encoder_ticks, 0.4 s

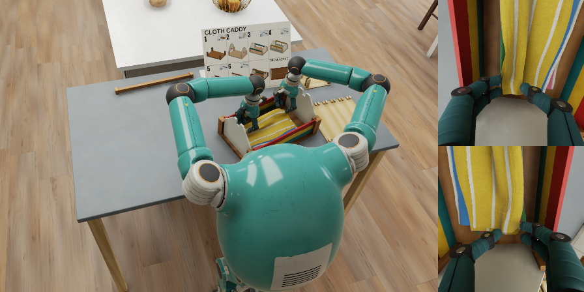R joints 86 68 -74 100 92 -80 31, 494 -247 943, 6 3 -100, 94 34 7, 30, tips 0 -24 145, 12 23 146, -12 23 147. L joints 105 26 -85 91 94 -80 106, 425 -52 941, 5 2 -100, -94 -34 -6, 30, tips 0 24 145, 12 -23 146, -12 -23 146. Torso joints 475. Base. Camera -548 403 2090, 60 -21 -77, -28 -96 5
3031,2825,1203,3184,3093,1135,2396,30,0,-24,145,12,23,146,-12,23,147,3246,2349,1085,3081,3116,1133,3252,30,0,24,145,12,-23,146,-12,-23,146,475,0,0,2048

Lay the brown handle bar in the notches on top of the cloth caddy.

3034,2823,1204,3181,3095,1132,2400,30,0,-25,146,12,23,146,-12,23,147,3243,2353,1087,3076,3115,1135,3233,30,0,24,145,12,-23,146,-12,-24,147,475,0,0,2048
